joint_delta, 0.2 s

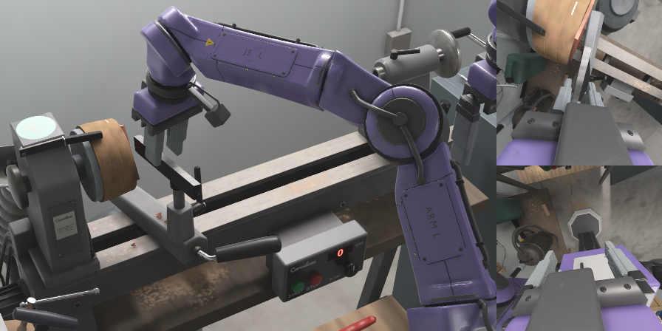R joints 153 12 81 91 112 117 -142, 291 44 1296, 0 0 -100, 0 -100 0, 94. L joints 133 -15 -50 65 74 -94 8, 617 375 1178, 17 5 -98, 24 -97 -1, 30. Torso joints 776. Camera -306 756 1959, 67 -39 -63, -49 -87 2

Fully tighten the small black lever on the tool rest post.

R499500500500500499500500 L518505522479468483534500
